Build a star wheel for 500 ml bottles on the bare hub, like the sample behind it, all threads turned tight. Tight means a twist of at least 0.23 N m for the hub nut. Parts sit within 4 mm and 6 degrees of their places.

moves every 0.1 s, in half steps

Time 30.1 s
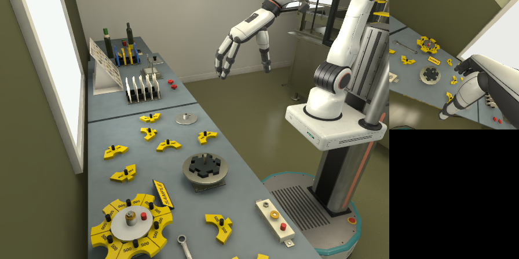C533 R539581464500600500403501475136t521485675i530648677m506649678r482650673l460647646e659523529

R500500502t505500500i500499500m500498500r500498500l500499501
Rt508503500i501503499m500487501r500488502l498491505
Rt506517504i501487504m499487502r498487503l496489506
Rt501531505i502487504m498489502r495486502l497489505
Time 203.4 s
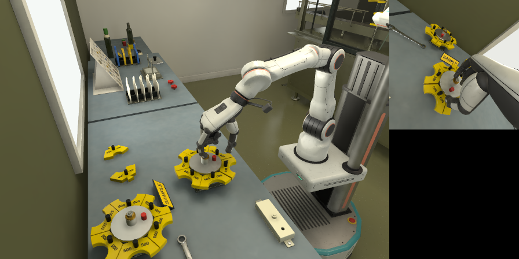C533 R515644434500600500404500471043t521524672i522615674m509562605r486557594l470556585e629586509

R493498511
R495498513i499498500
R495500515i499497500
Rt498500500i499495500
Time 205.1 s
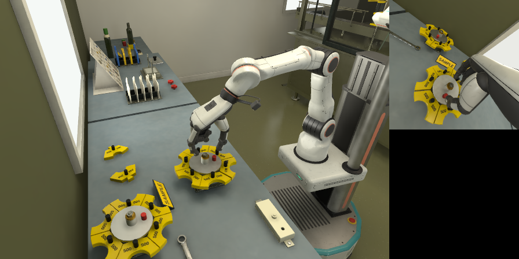C533 R506642434501600500404501471040t520524672i522611674m509562605r486557594l470556585e623588506

R486500499500502502500
R494498503
Rt501500500
hold
hold
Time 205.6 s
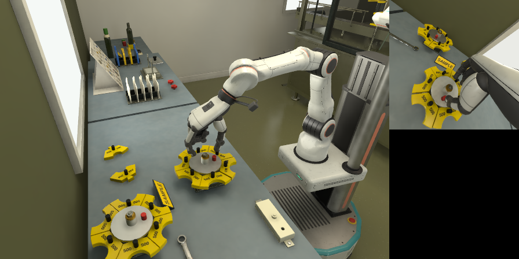C533 R504642434500600500404500472041t521524672i522611674m509562605r486557594l470556585e621588505

R502498502500502500500t501502497i500494490
R502500502498506502500t502507488i502489482
R502502502498510504500t502510483i502489485
R500504504498514504500t501508486i502490492
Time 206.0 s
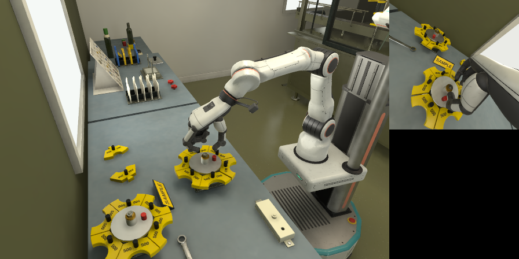C533 R504643434498600499402498478026t523533658i524599657m509562605r486557594l470556585e622588506

R500506502499516506500t501508493i501491499
R500504502499514506500t501507499i501495500
R502502502500510504500t501506500i501495500
R502502504i500495500
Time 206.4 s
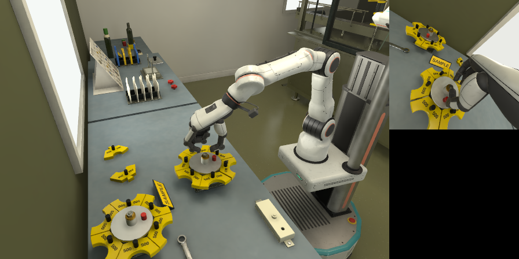C533 R504644434495600499401495487014t524541655i525591657m509562605r486557594l470556585e623588506

R502506502500502500500i500496500
R500508502t500502500
R500506502t500503500
Rt500499499i500498499
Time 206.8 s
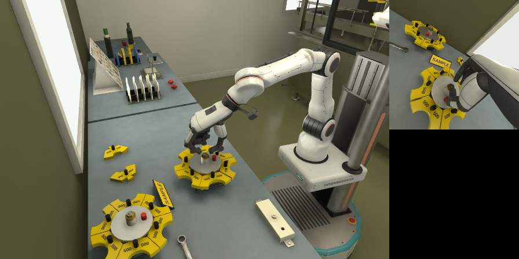C533 R504646434495600499401495488010t524544655i525589657m509562605r486557594l470556585e623588505

Rt500502498i501496498m500500498r500500498l500500498
R502498502t500500499i500499500m500500501r500501500l500499500
Rt500503499i500498499m500500499r500500499l500500499
R502502502t500501501i500501501m500500502r500500501l501500501
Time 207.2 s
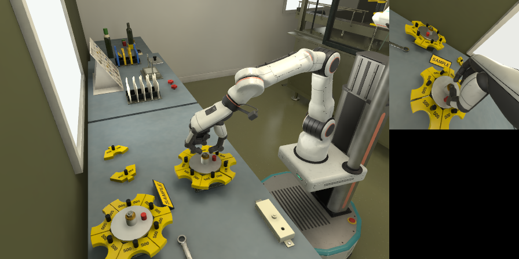C533 R504646434495600499401495488008t524545653i525587656m509561604r486557593l469555584e623588505

R502504504i500501500
R502506504
R500506502
R500506502
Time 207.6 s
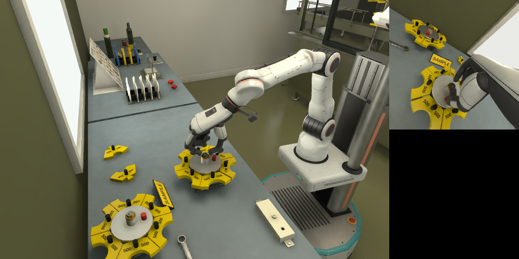C533 R504648434495600499401495488009t525545654i525588656m509561606r486557594l470555585e623588506

R502508502
R502506502
R502506502
R500506502
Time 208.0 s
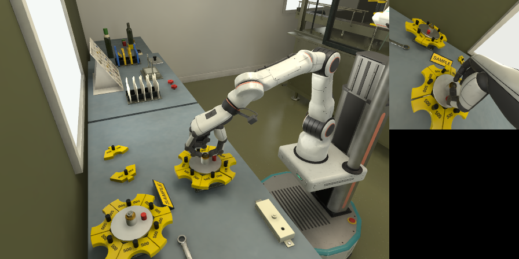C533 R504650434495600499401495488008t524545654i525588656m509561606r486557594l470555585e623588506

R500506502
R502498502
Rt500500501
Rt500500501
Rt500500501
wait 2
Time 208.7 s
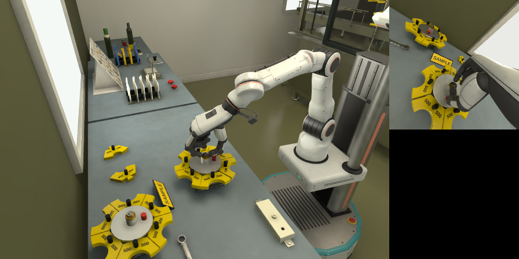C533 R504649434495600499401495488008t524546655i525588656m509561606r486557594l470555585e623588506

R500500504t500504500i500495500
hold
R500500502t500504500i500495500
Rt500503500i501495500
Rt500498500i501495500
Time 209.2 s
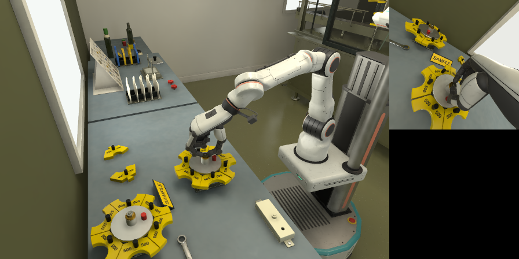C533 R504649435495600499401495488002t524549655i526583657m509561606r486557594l470555585e623588506

Rt500499500i500499500
R502502502t501506497i501494497m500501498r500500498l500500498
Rt502514494i502489494m500499495r500500496l500500496
Rt502517492i503485491m500499495r500500496l501500496
Rm500500495r500500496l501501496
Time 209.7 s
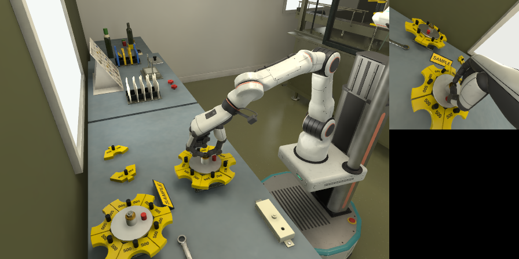C533 R504650435495600499401495488001t525550654i526582656m509561601r486557590l470556581e623588506

Rt502517492i503484491m500500495r500500496l501501496
Rm500500495r500500496
Rm500500496r500501496l500501497
Rm500500496r500501496l500501497
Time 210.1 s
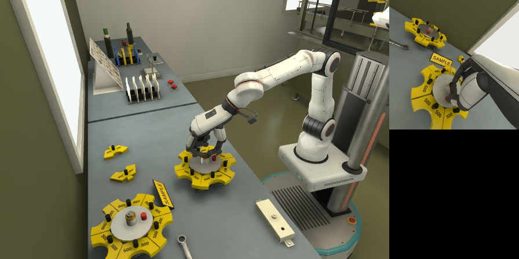C533 R504650435495600499401495488000t525550654i527582656m509561595r486557586l470557577e623588506

Rm500500496r500501496l500501497
R502500500500506500500
R502500500500514500500m500501497r499501497l500501498
R502500500500518500500
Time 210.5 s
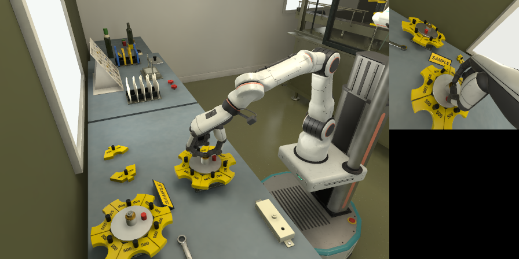C533 R504650435495600499400495493000t524550654i527582656m509561591r486558582l469558574e623588505

R502500502500518500500
R502500502500518500500m500502499r500502499l500501499
R502500502500518500500
R502500502500518500500
